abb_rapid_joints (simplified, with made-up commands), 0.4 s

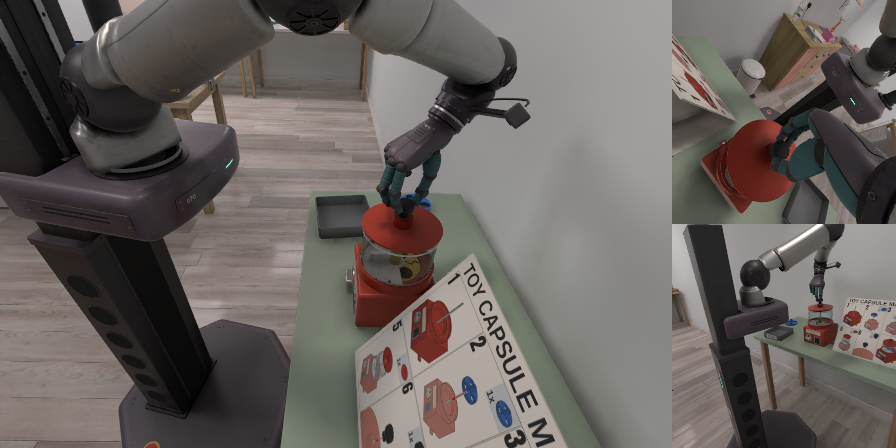R joints 17 66 65 81 131 -106 18, 480 96 981, 1 0 -100, -82 -58 -1, 23, tips 15 28 124, 23 67 125, 6 65 125, -10 41 56, -22 41 51. Torso joints 745. Base. Camera 454 -388 1293, -15 77 -61, 98 22 3
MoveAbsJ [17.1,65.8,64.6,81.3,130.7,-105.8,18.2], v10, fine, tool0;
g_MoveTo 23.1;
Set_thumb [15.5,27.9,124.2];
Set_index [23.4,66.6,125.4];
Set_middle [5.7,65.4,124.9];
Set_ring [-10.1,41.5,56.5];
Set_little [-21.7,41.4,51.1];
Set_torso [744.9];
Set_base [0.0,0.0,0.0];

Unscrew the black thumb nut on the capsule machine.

MoveAbsJ [15.1,55.3,61.5,99.9,108.9,-94.6,-22.5], v200, fine, tool0;
g_MoveTo 8.4;
Set_thumb [17.0,50.2,117.1];
Set_index [22.4,53.7,121.4];
Set_middle [5.9,55.3,121.1];
Set_ring [-10.0,43.7,55.3];
Set_little [-21.3,41.4,50.9];
